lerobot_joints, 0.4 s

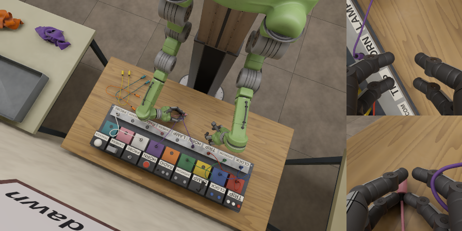R joints 5 -11 53 25 99 -134 12, 344 -38 28, -43 77 -47, 87 49 0, 4, tips 18 -2 147, 18 18 147, -18 6 147, -18 -14 148. L joints 7 -33 93 43 82 -152 33, 414 166 172, -17 -30 -94, -87 50 0, 24, tips 18 20 147, 18 -20 146, -18 -20 146, -18 20 147. Torso joints 779. Base. Camera 652 40 1237, -23 -10 -97, -40 92 0
{"right_j1.pos": 5.1, "right_j2.pos": -11.2, "right_j3.pos": 53.3, "right_j4.pos": 24.8, "right_j5.pos": 99.0, "right_j6.pos": -134.3, "right_j7.pos": 12.0, "right_grip.pos": 3, "right_thumb_x.pos": 18.4, "right_thumb_y.pos": -2.1, "right_thumb_z.pos": 146.5, "right_index_x.pos": 18.4, "right_index_y.pos": 17.6, "right_index_z.pos": 147.1, "right_middle_x.pos": -18.4, "right_middle_y.pos": 6.2, "right_middle_z.pos": 147.4, "right_ring_x.pos": -18.4, "right_ring_y.pos": -14.3, "right_ring_z.pos": 148.2, "left_j1.pos": 6.5, "left_j2.pos": -32.8, "left_j3.pos": 93.3, "left_j4.pos": 42.9, "left_j5.pos": 81.6, "left_j6.pos": -152.5, "left_j7.pos": 33.4, "left_grip.pos": 19, "left_thumb_x.pos": 18.4, "left_thumb_y.pos": 19.9, "left_thumb_z.pos": 146.6, "left_index_x.pos": 18.4, "left_index_y.pos": -19.9, "left_index_z.pos": 146.3, "left_middle_x.pos": -18.4, "left_middle_y.pos": -20.4, "left_middle_z.pos": 146.4, "left_ring_x.pos": -18.4, "left_ring_y.pos": 20.2, "left_ring_z.pos": 146.9, "t1.pos": 779.1, "forward.pos": 0.0, "left.pos": 0.0, "turn_left.pos": 0.0}

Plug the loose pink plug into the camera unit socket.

{"right_j1.pos": 5.0, "right_j2.pos": -11.2, "right_j3.pos": 52.7, "right_j4.pos": 25.2, "right_j5.pos": 98.4, "right_j6.pos": -133.8, "right_j7.pos": 11.2, "right_grip.pos": 0, "right_thumb_x.pos": 18.4, "right_thumb_y.pos": 22.8, "right_thumb_z.pos": 129.2, "right_index_x.pos": 18.4, "right_index_y.pos": -23.5, "right_index_z.pos": 122.8, "right_middle_x.pos": -18.4, "right_middle_y.pos": -31.9, "right_middle_z.pos": 119.4, "right_ring_x.pos": -18.4, "right_ring_y.pos": 28.9, "right_ring_z.pos": 119.5, "left_j1.pos": 6.5, "left_j2.pos": -32.8, "left_j3.pos": 93.5, "left_j4.pos": 42.8, "left_j5.pos": 81.6, "left_j6.pos": -152.5, "left_j7.pos": 33.5, "left_grip.pos": 19, "left_thumb_x.pos": 18.4, "left_thumb_y.pos": 20.0, "left_thumb_z.pos": 146.6, "left_index_x.pos": 18.4, "left_index_y.pos": -20.6, "left_index_z.pos": 146.2, "left_middle_x.pos": -18.4, "left_middle_y.pos": -20.4, "left_middle_z.pos": 146.6, "left_ring_x.pos": -18.4, "left_ring_y.pos": 20.3, "left_ring_z.pos": 146.5, "t1.pos": 778.7, "forward.pos": 0.0, "left.pos": 0.0, "turn_left.pos": 0.0}
